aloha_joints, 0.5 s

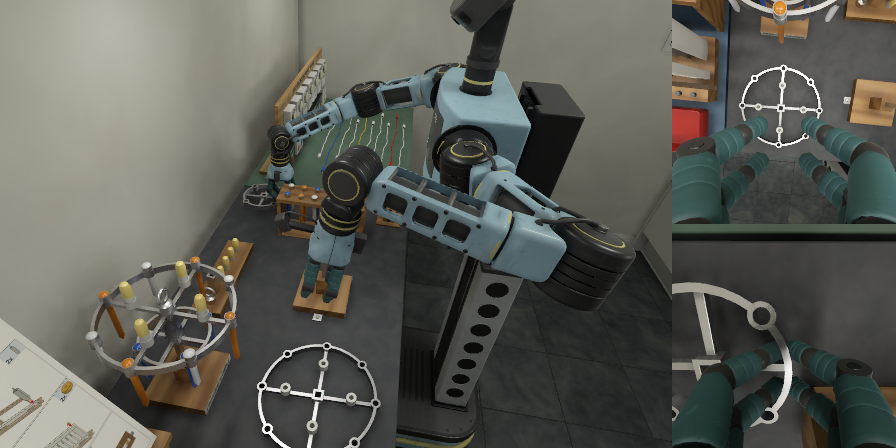R joints 66 29 -88 57 -102 70 30, 563 -222 50, 0 0 -100, -100 -1 0, 0, tips 18 -6 130, 19 9 131, -19 9 131, -19 -6 130. L joints 79 120 -64 133 -79 88 -69, 304 437 350, 20 2 -98, 9 -100 0, 27, tips 19 22 131, 19 -21 131, -19 -22 131, -19 21 131. Torso joints 752. Base. Camera 215 909 854, 11 -78 -61, -98 -17 4
[1.381, 2.087, -1.110, 2.320, -1.371, 1.529, -1.209, 0.24, 0.019, 0.022, 0.131, 0.019, -0.021, 0.131, -0.019, -0.022, 0.131, -0.019, 0.021, 0.131, 1.154, 0.501, -1.542, 0.996, -1.788, 1.229, 0.518, 0.00, 0.018, -0.006, 0.130, 0.019, 0.009, 0.131, -0.019, 0.009, 0.131, -0.019, -0.006, 0.130, 0.752, 0.000, 0.000, 0.000]

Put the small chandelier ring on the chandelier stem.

[1.381, 2.089, -1.111, 2.321, -1.371, 1.528, -1.210, 0.24, 0.019, 0.022, 0.131, 0.019, -0.022, 0.131, -0.019, -0.022, 0.131, -0.019, 0.022, 0.131, 1.189, 0.550, -1.540, 1.104, -1.795, 1.266, 0.547, 0.00, 0.018, 0.026, 0.106, 0.019, -0.036, 0.088, -0.019, -0.035, 0.089, -0.019, 0.037, 0.089, 0.753, 0.000, 0.000, 0.000]
